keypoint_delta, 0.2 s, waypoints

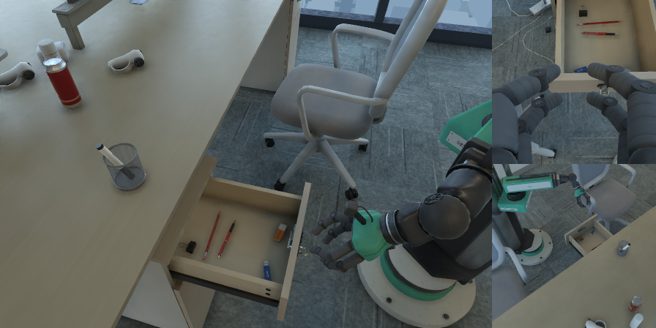R 156 641 354, -67 72 19, 27 0 96, 27, tips 18 -21 146, 18 22 147, -18 22 147, -18 -22 146. Camera 1428, -1 74 68, 100 1 0

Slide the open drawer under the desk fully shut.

R500516500499501496501501504t500500500i500500500m500499500r500501500
